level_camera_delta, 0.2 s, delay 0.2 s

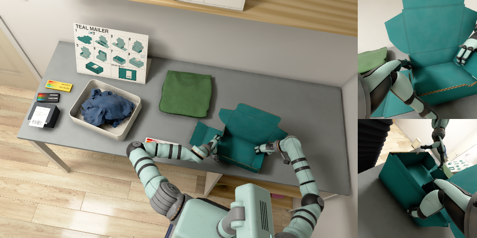R 517 1462 501, 0 100 0, -97 0 24, 27, tips 13 19 104, 17 59 105, 3 58 106. L 292 1429 509, 62 78 -12, -20 2 -98, 81, tips 13 26 94, 18 -108 92, 4 -106 95. Base. Camera 1496, 5 90 43, 100 -5 0

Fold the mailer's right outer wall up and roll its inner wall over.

R500500500500500500499t500501500i500499500m500500500 L502471510507519506499t500500500i500504502m500502501 B500500500
